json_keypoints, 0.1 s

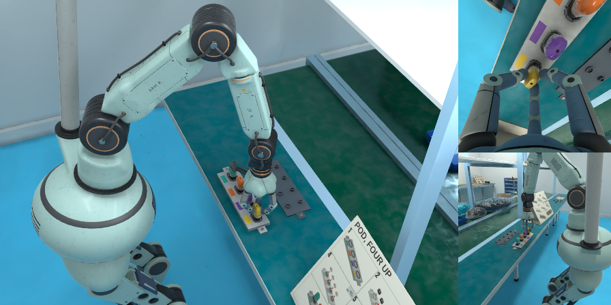R 343 -150 54, 0 0 -100, 100 5 0, 20, tips 0 -21 146, 15 8 146, -15 8 146. Base. Camera -189 -1161 1348, 29 67 -69, 92 -39 1
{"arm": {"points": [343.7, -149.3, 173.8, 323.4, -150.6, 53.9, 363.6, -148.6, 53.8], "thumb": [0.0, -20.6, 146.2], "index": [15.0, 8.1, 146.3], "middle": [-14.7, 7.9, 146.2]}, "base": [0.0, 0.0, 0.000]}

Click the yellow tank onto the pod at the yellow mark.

{"arm": {"points": [343.7, -149.3, 172.8, 331.0, -150.2, 52.8, 356.0, -148.9, 52.8], "thumb": [0.0, -9.6, 142.1], "index": [8.0, 0.2, 142.3], "middle": [-7.7, 1.9, 143.2]}}
